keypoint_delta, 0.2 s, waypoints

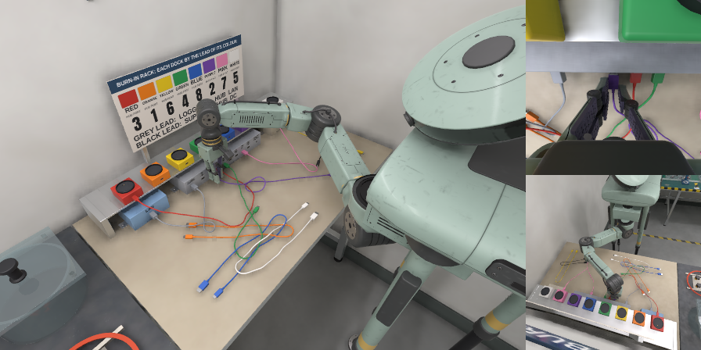R -165 693 766, 0 100 0, 64 0 77, 15. Base. Camera 1582, 0 67 74, 100 1 0

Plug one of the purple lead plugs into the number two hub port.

R496499501504500505496500495 B500500500
